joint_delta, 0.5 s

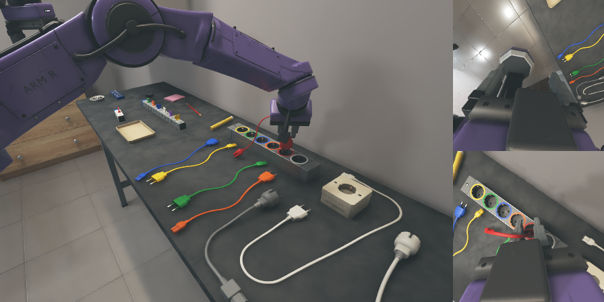R joints 130 39 -34 58 60 -55 -61, 563 -685 101, 57 0 -82, 0 -100 0, 24. L joints 129 -8 75 53 90 123 -163, 481 -95 317, 0 0 -100, 0 -100 0, 94. Torso joints 606. Camera -105 -640 430, 85 16 -51, 16 -99 -5

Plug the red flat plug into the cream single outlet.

R591395416509473448706489 L500501501503500499502500
